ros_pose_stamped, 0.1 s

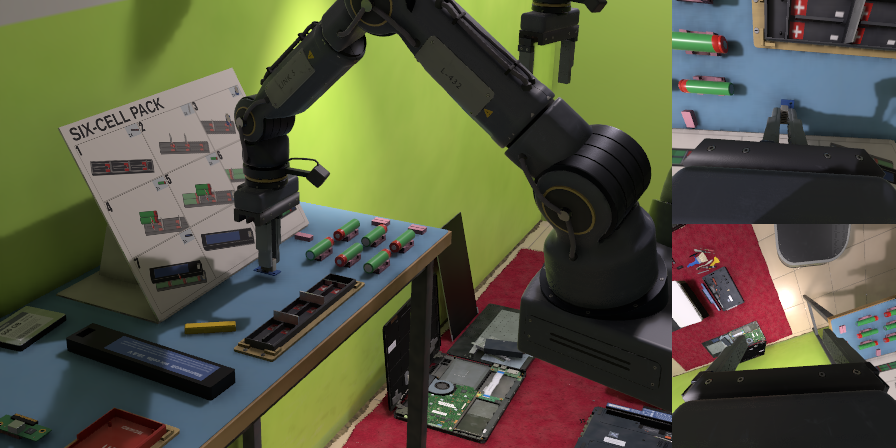R 393 -210 245, 0 0 -100, 0 100 0, 110. L 544 295 34, 0 0 -100, -25 97 0, 10. Base. Camera -486 1208 637, 65 -67 -37, -72 -70 0
right_pose: {position: {x: 0.3931, y: -0.2100, z: 0.2451}, orientation: {x: 0.000, y: -1.000, z: 0.000, w: 0.001}}
right_gripper: {position: 0.1100}
left_pose: {position: {x: 0.5440, y: 0.2952, z: 0.0335}, orientation: {x: 0.126, y: -0.992, z: -0.001, w: 0.002}}
left_gripper: {position: 0.0100}
base: {forward: 0.0000, left: 0.0000, turn_left: 0.000}

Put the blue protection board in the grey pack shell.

right_pose: {position: {x: 0.3926, y: -0.2102, z: 0.2453}, orientation: {x: 0.000, y: -1.000, z: 0.000, w: 0.000}}
left_pose: {position: {x: 0.5205, y: 0.2839, z: 0.0543}, orientation: {x: 0.127, y: -0.992, z: -0.002, w: 0.004}}
left_gripper: {position: 0.0000}
base: {forward: 0.0001, left: 0.0000, turn_left: 0.000}
